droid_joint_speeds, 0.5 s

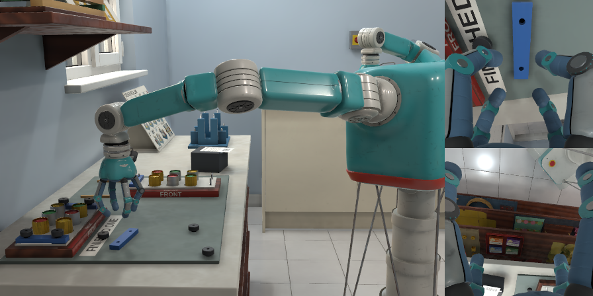R joints 80 81 -42 138 119 -101 -9, 280 -267 258, 0 0 -100, 0 100 0, 126, tips 0 -73 123, 72 0 123, 0 72 123, -72 0 123. L joints 74 88 -96 55 -64 73 -130, 423 695 89, 1 0 -100, -29 -96 0, 47, tips 0 31 123, 30 0 123, 0 -30 123, -31 0 123. Torso joints 399. Base. Camera -507 1372 457, 65 -73 -20, -75 -66 -2

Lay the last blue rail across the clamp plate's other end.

[0.00, 0.00, 0.00, 0.00, 0.00, 0.00, 0.00, 0.00, 0.000, 0.000, 0.000, 0.000, 0.000, 0.000, 0.000, 0.000, 0.000, 0.000, 0.000, 0.000, -0.21, -0.11, 0.01, -0.01, 0.06, -0.22, -0.01, 0.57, 0.000, 0.000, 0.000, 0.000, 0.000, 0.000, 0.000, 0.000, 0.000, 0.000, 0.000, 0.000, 0.000, -0.001, 0.000, 0.000]
